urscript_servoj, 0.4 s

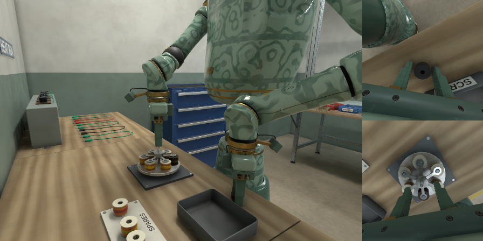R joints 44 -8 -80 66 72 -101 109, 347 93 110, 1 0 -100, -10 -100 0, 46. L joints -16 46 -38 108 45 -76 43, 174 289 12, 0 -1 -100, 38 93 -1, 42. Torso joints 511. Base. Camera 437 715 320, -25 -94 -23, -97 25 1
servoj([0.7691, -0.1316, -1.4032, 1.1531, 1.2506, -1.7593, 1.9005]) # right
rq_move(148) # right
servoj([-0.2729, 0.8032, -0.6582, 1.8786, 0.7911, -1.3305, 0.7422]) # left
rq_move(158) # left
set_torso([0.511])
set_base([0.000, 0.000, 0.0000])

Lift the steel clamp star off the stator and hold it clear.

servoj([0.7490, -0.1590, -1.4157, 1.0642, 1.2010, -1.6763, 1.8366]) # right
servoj([-0.2971, 0.8625, -0.6295, 2.0103, 0.8472, -1.4227, 0.8162]) # left
rq_move(144) # left
